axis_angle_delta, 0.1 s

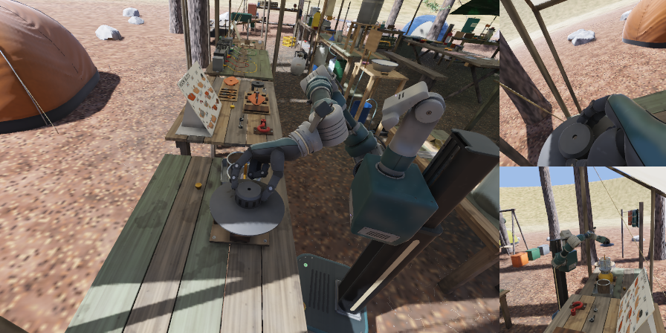R 403 304 1119, 11 80 -60, 99 -13 1, 47, tips 14 15 124, 23 78 125, 5 77 125, -10 42 56, -22 42 51. Camera 329 628 1441, 19 -76 -62, -95 -30 8

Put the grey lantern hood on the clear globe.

position: 1.7 -4.9 1.7; rotation: 0.03 0.04 1.00 2.0; gripper: 3.3; thumb: 0.3 3.5 -1.0; index: -0.2 -1.9 -0.4; middle: 0.0 -1.8 -0.5; ring: 0.0 0.0 0.0; little: 0.1 0.0 0.0
